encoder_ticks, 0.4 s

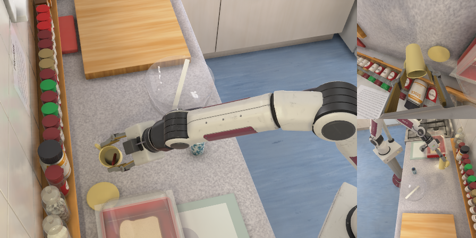R joints -23 34 84 -20 19 -23, 730 267 140, 67 17 -72, -68 52 -52, 58. Camera 248 727 1117, 31 -54 -78, -85 -52 1
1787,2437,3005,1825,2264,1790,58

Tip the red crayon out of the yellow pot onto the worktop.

1829,2449,3052,1874,2173,1300,48
